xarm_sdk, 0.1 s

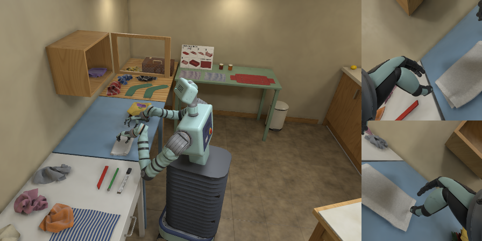R 558 -119 107, 28 23 -93, 91 24 33, 47, tips 13 15 104, 18 56 105, 3 93 105. L 510 94 130, 34 -2 -94, -93 -19 -33, 36, tips 13 -15 104, 18 -63 105, 3 -64 105. Base. Camera -286 1338 1227, 25 -81 -54, -95 -32 5
right.set_servo_cartesian([557.7, -118.8, 106.8, 160.6, -8.3, 107.4])
right.set_gripper_position(498)
right.move_thumb(12.9, 14.6, 104.5)
right.move_index(17.7, 56.3, 105.1)
right.move_middle(3.0, 92.6, 104.6)
left.set_servo_cartesian([509.8, 93.6, 129.9, -160.7, -4.5, -80.0])
left.set_gripper_position(380)
left.move_thumb(12.6, -15.0, 104.1)
left.move_index(17.5, -63.4, 105.1)
left.move_middle(3.4, -63.9, 105.3)
base.move(0.0, 0.0, 0.0)

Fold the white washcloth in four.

right.set_servo_cartesian([560.1, -120.4, 105.3, 160.7, -8.4, 107.4])
right.set_gripper_position(497)
right.move_thumb(12.8, 14.7, 104.5)
right.move_index(17.6, 56.8, 105.1)
right.move_middle(3.1, 92.8, 104.6)
left.set_servo_cartesian([511.9, 92.4, 128.7, -161.0, -3.9, -80.0])
left.set_gripper_position(382)
left.move_index(17.5, -63.3, 105.1)
left.move_middle(2.7, -64.2, 105.4)
base.move(29.4, -20.2, 4.1)
